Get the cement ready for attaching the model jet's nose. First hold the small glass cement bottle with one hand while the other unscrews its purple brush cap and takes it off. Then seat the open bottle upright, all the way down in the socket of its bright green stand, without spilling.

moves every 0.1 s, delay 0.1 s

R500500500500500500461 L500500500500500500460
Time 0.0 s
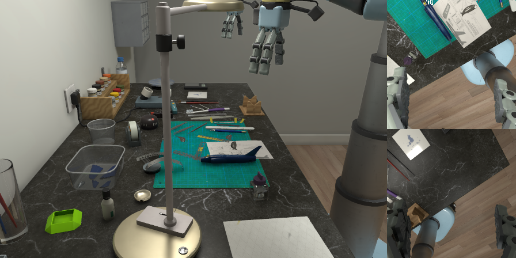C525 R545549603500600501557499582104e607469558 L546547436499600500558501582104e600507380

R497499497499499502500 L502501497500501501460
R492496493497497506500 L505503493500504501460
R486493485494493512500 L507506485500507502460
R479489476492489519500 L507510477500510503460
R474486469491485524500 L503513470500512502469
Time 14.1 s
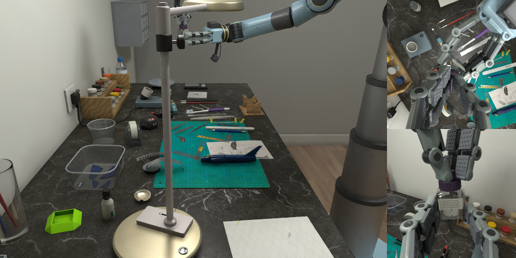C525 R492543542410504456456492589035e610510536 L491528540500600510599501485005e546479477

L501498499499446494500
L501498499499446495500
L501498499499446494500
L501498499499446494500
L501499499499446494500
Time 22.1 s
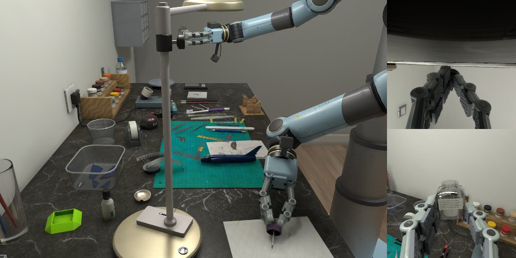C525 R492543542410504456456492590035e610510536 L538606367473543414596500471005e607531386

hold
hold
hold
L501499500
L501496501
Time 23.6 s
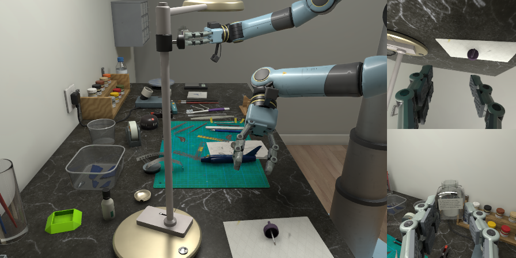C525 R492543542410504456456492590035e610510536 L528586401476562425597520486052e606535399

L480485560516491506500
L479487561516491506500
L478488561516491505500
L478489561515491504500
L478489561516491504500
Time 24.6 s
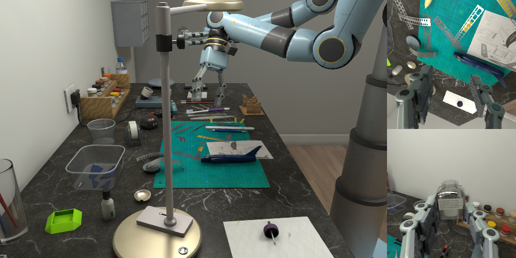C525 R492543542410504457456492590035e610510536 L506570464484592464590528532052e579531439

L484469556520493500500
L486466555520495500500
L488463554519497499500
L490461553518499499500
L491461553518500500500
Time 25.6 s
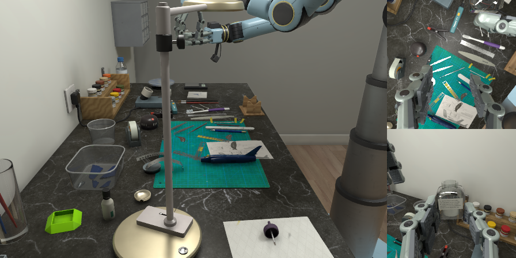C525 R492543542410504457456492590035e610510536 L495533517486597522589503546052e560512462

L495471544514503501500
L496487534510502501500
L497503523506501501500
L498511512
L498510505502500501500
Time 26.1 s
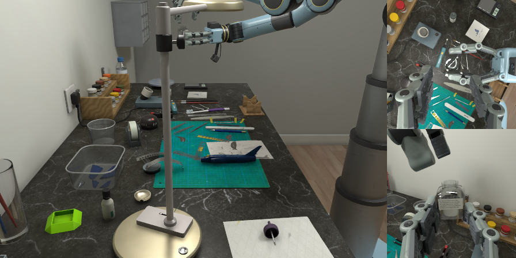C525 R492543542410504457456492590035e610510536 L493526536486591538590496543052e558506467

L499506501
hold
L500501499500500500500
hold
hold
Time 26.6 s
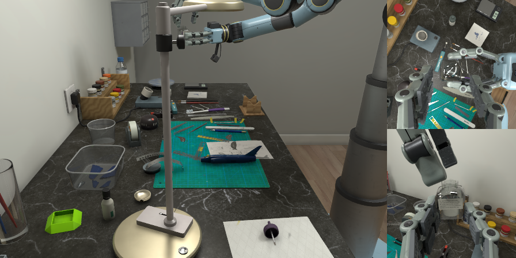C525 R492543542410504456456492590035e610510536 L493528537485591539590496543052e558506467

L500502500
L500506502
L500511504
L499514505
L499515505
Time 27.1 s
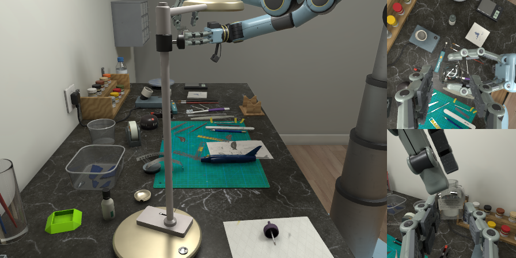C525 R492543542410504456456492590035e610510536 L492531538485591539590496543052e558506467

L499512504
L499508503
hold
L500501500
hold
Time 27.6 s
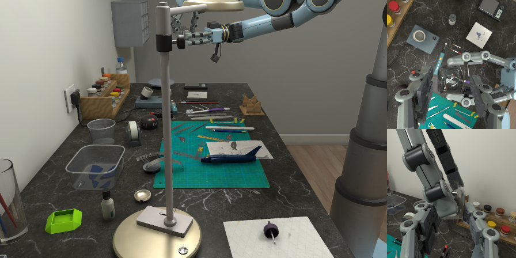C525 R492543542410504456456492590035e610510536 L491536540485591539590496543052e558506467

L501500500500500500460
L501499500500500500460
L501499500500500500460
L500499500500500500462
L501499500
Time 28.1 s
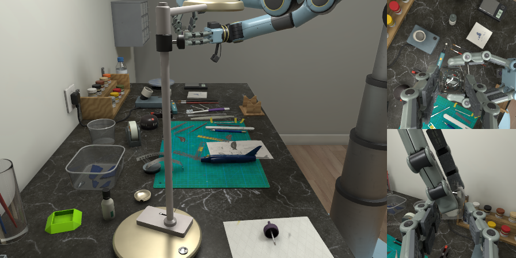C525 R492543542410504456456492590035e610510536 L491536540485591539590496543036e558506467

hold
hold
hold
R500500499500500500524
hold
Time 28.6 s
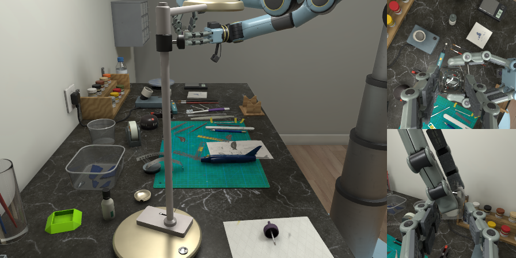C525 R492543542410504456456492590035e610510536 L491536540485591539590496543035e558506467

hold
hold
hold
hold
R502499501
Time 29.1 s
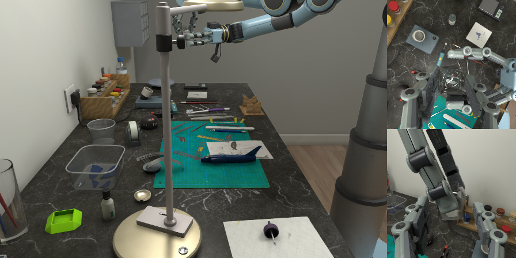C525 R492543542410504456456492590059e610510536 L492536540486591539590496543035e558506467

R505499502
R510500505 L500499499
R516501508 L498499499500499500500
R520498512501500500500 L494497499499497499500
R521493515501499499500 L487495499499493499500
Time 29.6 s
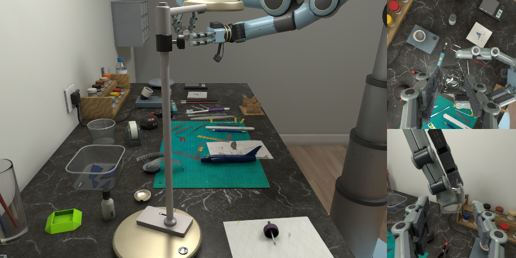C525 R497544545410504456456492590059e616516535 L491536539485591539590496544035e557505467

R517483517502498497500 L479493499498489499500
R510475519503496495500 L472491499497485499500
R503466520503495494500 L469488499496481499500
R499462520503495492500 L469488499496480500500
R498463518503496493500 L471489500497481501500
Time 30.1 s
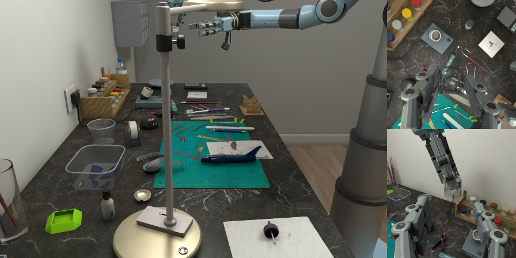C525 R503530555414515452450492586059e619516540 L477532539478593528574497568035e547492470

R499470514503497494500 L476490500497484501500
R500480509502498496500 L482493499498488501500
R500487505501498498500 L490495500499493501500
R500494502500499499500 L496497500
L499498500500499500500
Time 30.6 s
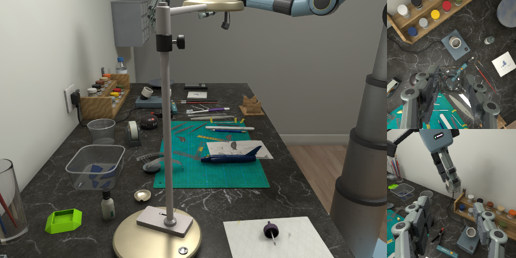C525 R502521560417523449446493584059e616511545 L468529539472594521560500580035e542480473

hold
hold
hold
hold
hold
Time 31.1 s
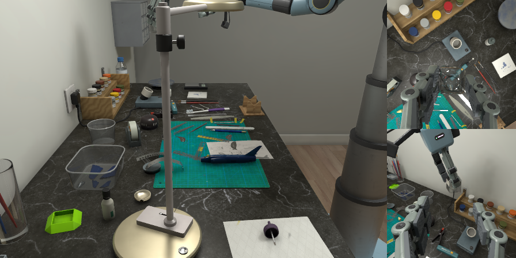C525 R502520560417523449446493584059e616511545 L468529539473594520560500580035e542480473

R501498499
hold
hold
hold
L500498500
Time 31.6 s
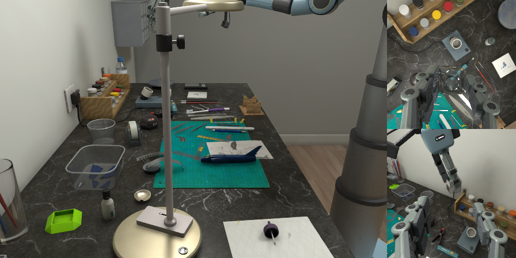C525 R502520560417523449446493584059e616511545 L468529539473594520560500580035e542480473

hold
hold
Re500505500 Le501506500
hold
Re499508500 Le500509500
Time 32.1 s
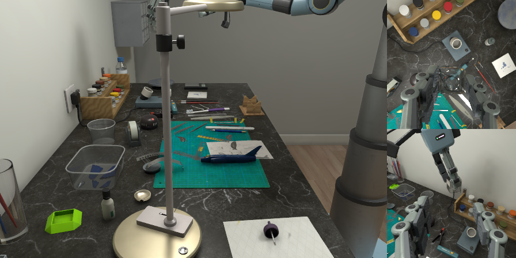C525 R502520560417523449446493584059e616513545 L468529539472594521560500580035e542481473

hold
Re499510500 Le500510501
Re499510500 Le500509502
Re499512500 Le499511502
R500497500e498511501 Le499510501
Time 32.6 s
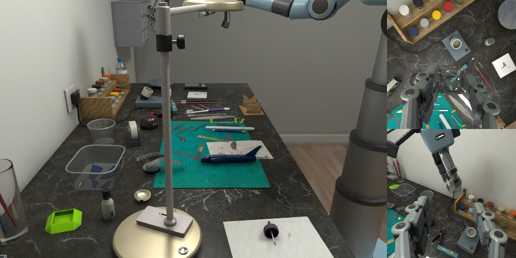C525 R502520560417523449447493584059e616518545 L468529539473594520560500580035e542485473

Re498512501 Le499511501
Re498513501 Le499512501
Re498513501 L500498500e499512502
Re497515501 Le498512502
Re497515502 Le498512502
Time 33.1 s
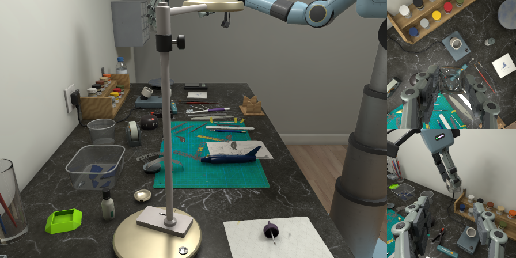C525 R502520560417523449447493584059e614525546 L468528539472594521560500580035e541491474

Re496515502 Le498513502
Re496516502 Le498513502
Re495517502 Le497514503
Re495517503 L500498500e497513503
Re495516503 Le496513503
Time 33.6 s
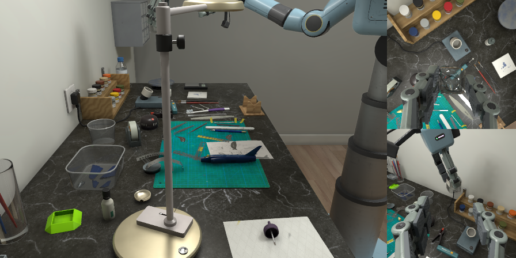C525 R502520560417523449447493584059e612533547 L468528539472594521560500580035e540498475

Re494516503 Le497512503
Re494516504 Le497513503
Re494516504 Le496512503
R501498500e493516504 Le496512503
Re493516504 Le496512503
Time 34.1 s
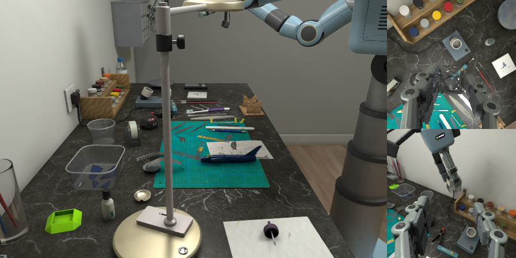C525 R502520560417523449447494584059e609542549 L468528539472594521560500580035e538505477

Re493515504 Le496512503
Re493514504 Le496511503
Re492514504 Le496510503
Re492514505 Le496510503
Re492514505 L500499500e496510503
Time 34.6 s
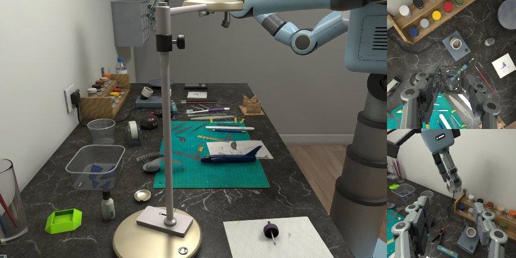C525 R502520560417523449447493584059e605550551 L468528539473594521560500580035e536510478

Re492514505 Le496509503
Re492513505 Le496509503
Re492513505 Le496509503
Re491512505 Le496509503
Re491512506 Le496508503
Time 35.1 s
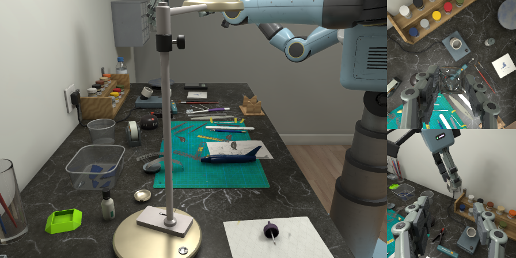C525 R502520560417522449447494584059e601557554 L468528539472594521560500580035e534515480

Re491512506 Le496508503
Re491512506 Le496508503
Re491512506 Le496507503
Re491511506 Le496507502
Re491511506 Le496506502
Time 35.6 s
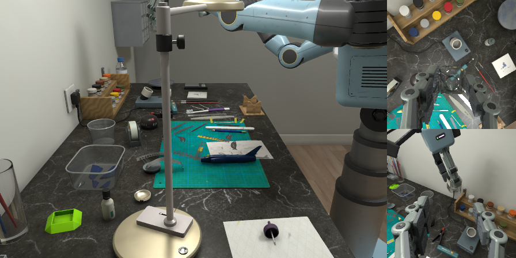C525 R502520560417522449447493584059e597563557 L468528539473594521560500580035e531519481

Re491510506 Le496506502
R501500499e491510506 L500499500e497506502
Re491510506 Le497505502
Re489511507
Re490509507
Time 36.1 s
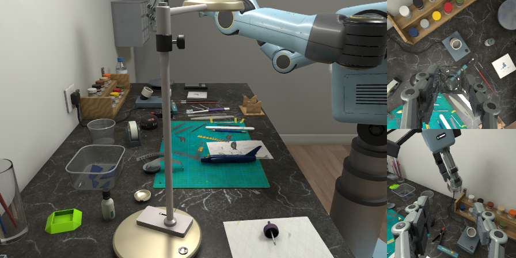C525 R502520560417522449447494584059e592568560 L468528539473594520560500580035e530521482

R500500500e491508506
Re493506505
Re494506504
R501500499501500500500e494506504 L501500500e499504501
Re494506504 L500501500e499504501
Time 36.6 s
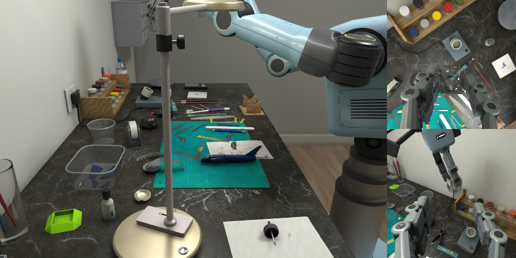C525 R502520560417522449447493584059e588572563 L468528539473594521560500580035e529522482

Re495504504 Le500502500
Re496504503 Le500500500
R501500500
hold
Re497503503
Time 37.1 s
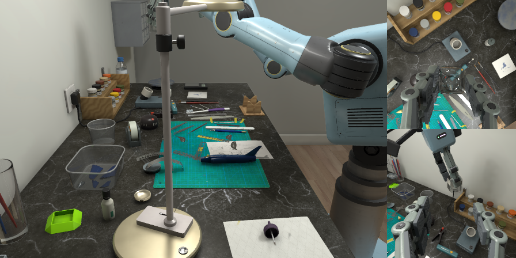C525 R502520560417523449447493584059e586573564 L468528539473594521560500580035e529522482

hold
R500502500 L500502500
hold
hold
Re499502501 Le500502500
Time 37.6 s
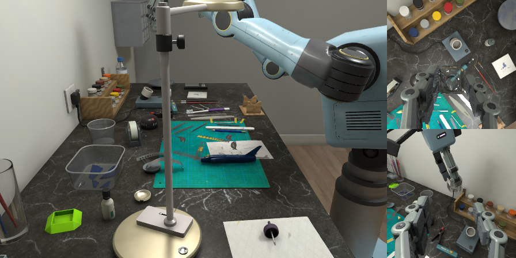C525 R502520560417523449447493584059e585574565 L468528539472594521560500580035e529522482

hold
hold
hold
hold
hold
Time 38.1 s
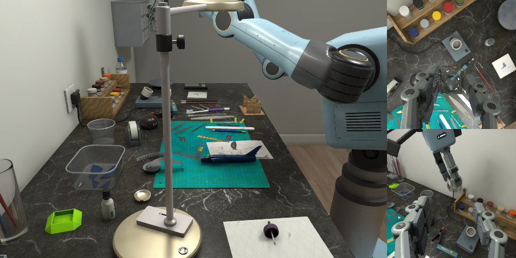C525 R502520560417523449447493584059e585574565 L468528539473594521560500580035e529523482

hold
hold
hold
hold
L497502497500499501500
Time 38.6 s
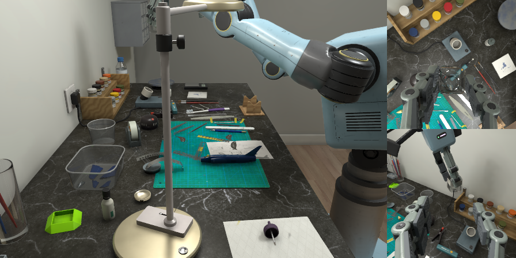C525 R502520560417523449447493584059e585574565 L468529539473594521560500580035e529523482

L491505494500496501500
L483511488501492501500
L476515482501489501500
L470519476501485502500
L467521472501483502500
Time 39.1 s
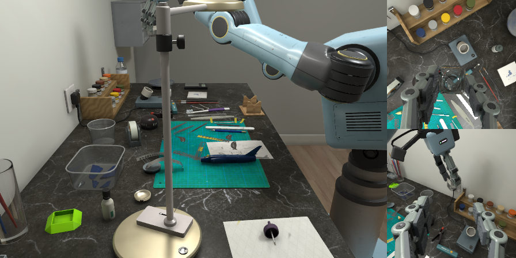C525 R502520560417523449447493584059e585574565 L458535532468593517546500589035e524530480

L468522468501483502500
L469522466501483501500
L471521463501482500500
L474519462501482499500
L476518459500482499500
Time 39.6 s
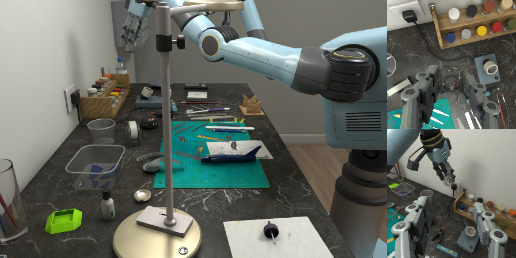C525 R502520560417523449447493584059e585574565 L442546514463593508516498599035e516541473

L477516458500482499500
L478516457500481498500
L480514456501481498500
L483514454501481497500
L484514454500481497500
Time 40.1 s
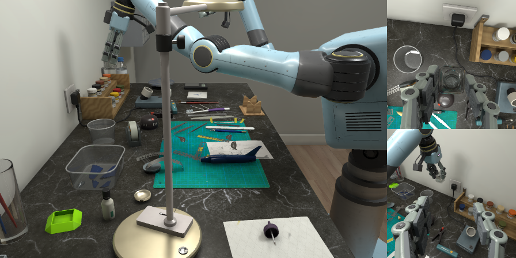C525 R502520560417523449447493584059e585574565 L432554495465594498486497599035e510545463

L485514453500481497500
L486513453500481498500
L488513452500481499500
L489513453499481499500
L490514453499481499500
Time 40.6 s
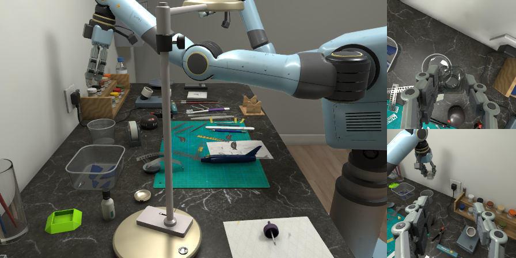C525 R502520560417523449447493584059e585574565 L424562468472595487450498587035e505547452

L491514452500482499500
L493515451500482500500
L494514451499482501500
L496514452499483501500
L497513452500483501500
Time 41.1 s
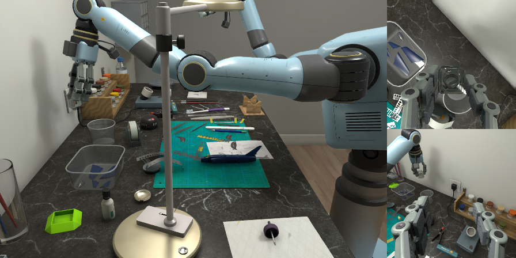C525 R502520560417523449447493584059e585574565 L420570445478595479427498569035e502552440

L498514451500483501500
L499513451499482501500
L502512451499482501500
L504511451500482501500
L506511450500481500500
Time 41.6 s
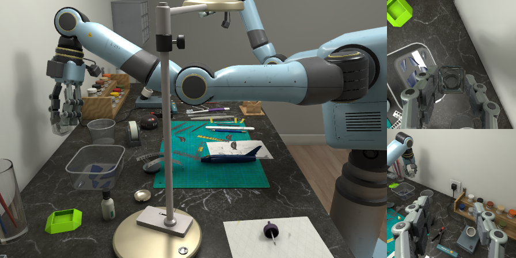C525 R502520560417523449447493584059e585574565 L420577420484595472410497542035e501557427

L508510451499480500500
L511509453499479499500
L512509454499479499500
L514509456499479498500
L515509459499479498500
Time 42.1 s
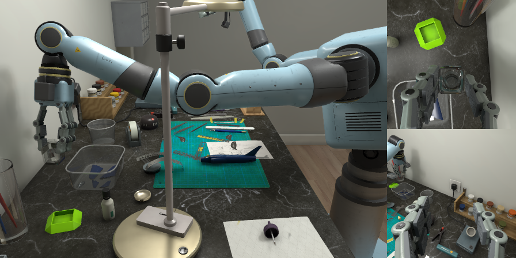C525 R502520560417523449447493584059e585574565 L424583395496595468400498507035e501556415

L516510464499480498500
L515512469499483498500
L511516477499487499500
L508519485499492499500
L504519493499496499500
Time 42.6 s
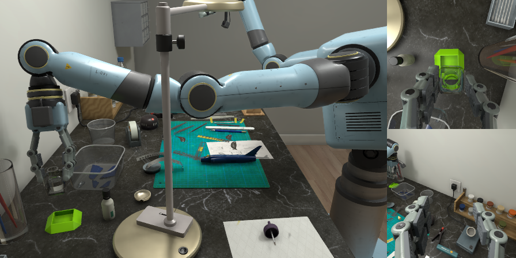C525 R502520560417523449447493584059e585574565 L431590379509594467403501477035e503557408

L502516497
L501510500
L500505500
L500501500
hold
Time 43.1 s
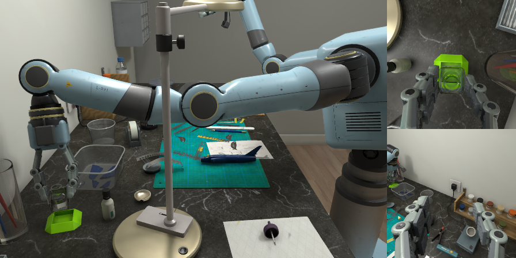C525 R502520560417523449447493584059e585574565 L432597378510594467403502475035e503559407

hold
hold
L501500500501500501500
L501501500502500501500
L501503499503500501500
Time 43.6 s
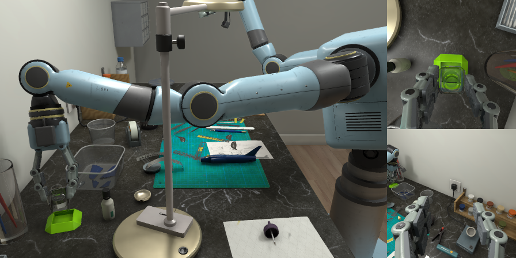C525 R502520560417523449447493584059e585574565 L432597378510594468403501475035e503561406

L501504499505500501500
L501504499505500502500
L502504499505500502500
L502505499504500502500
L501505498503500501500
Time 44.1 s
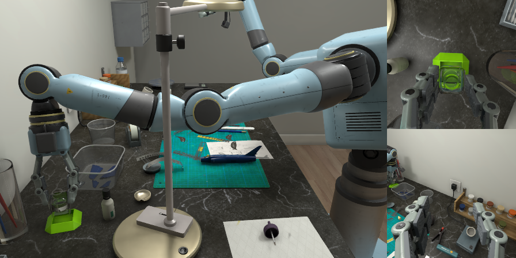C525 R502520560417523449447493584059e585574565 L432600378507597476403501475035e505564402

L501504497
L501503498
L501502498499500500500
L501501499497500499500
L501501500495500499500
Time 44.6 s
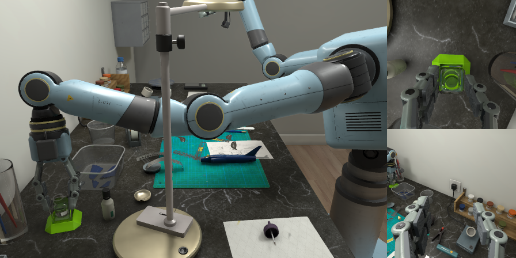C525 R502520560417523449447493584059e585574565 L432602376507597476403501475035e505565402

L500502501494500499500
L500504502494500498500
L500504502495500499500
L500504502497500499500
L501505500
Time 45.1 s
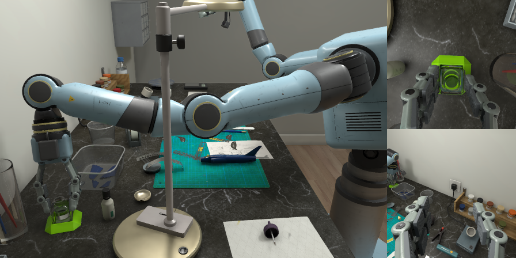C525 R502520560417523449447493584059e585574565 L432604377509594467403500475035e505566405

L501504500
L500499500
hold
hold
hold
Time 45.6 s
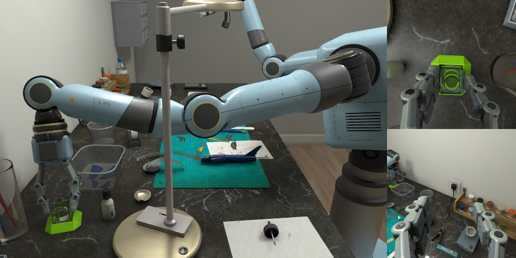C525 R502520560417523449447493584059e585574565 L432604377510594467403501475035e504565405

hold
hold
L501499500500500500518
hold
hold
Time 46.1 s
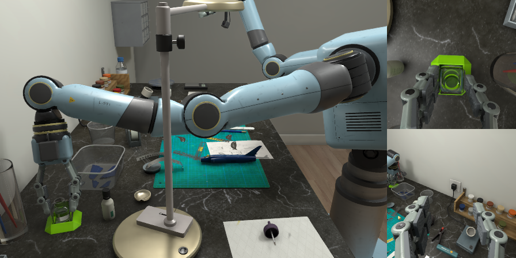C525 R502520560417523449447493584059e585574565 L432604377510594467403501475040e504565405

hold
hold
L501497500
L500494501
L500486502
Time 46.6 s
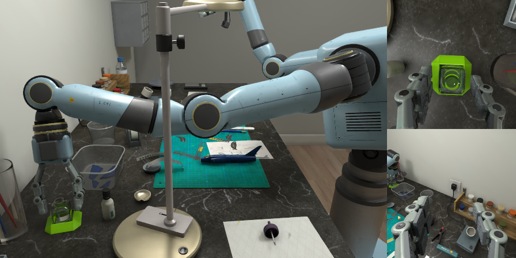C525 R502520560417523449447493584059e585574565 L432604377510594467403501475054e504565405

L499479503
L499470504
L499465505
L499461505
L499461504
